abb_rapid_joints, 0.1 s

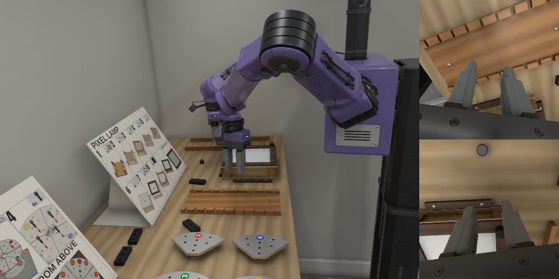R joints 120 14 45 84 -32 -73 -129, 545 -88 107, -1 0 -100, 30 -95 0, 34. L joints 150 48 27 132 -48 -70 -34, 381 220 129, 0 0 -100, 94 -34 0, 34. Torso joints 777. Base. Camera 123 1061 531, 35 -88 -33, -94 -34 -8
T_ROB_R: MoveAbsJ [120.4,14.2,44.7,84.5,-31.6,-73.0,-129.4], vmax, fine, tool0;
T_ROB_R: g_MoveTo 34.1;
T_ROB_L: MoveAbsJ [149.9,47.5,27.0,132.0,-48.4,-69.8,-33.9], vmax, fine, tool0;
T_ROB_L: g_MoveTo 34.0;
Set_torso [777.2];
Set_base [0.0,0.0,0.0];

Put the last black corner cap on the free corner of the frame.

T_ROB_R: MoveAbsJ [109.1,8.4,50.4,64.1,-31.5,-80.9,-151.1], vmax, fine, tool0;
T_ROB_L: MoveAbsJ [149.9,47.5,27.0,131.9,-48.4,-69.8,-33.9], vmax, fine, tool0;
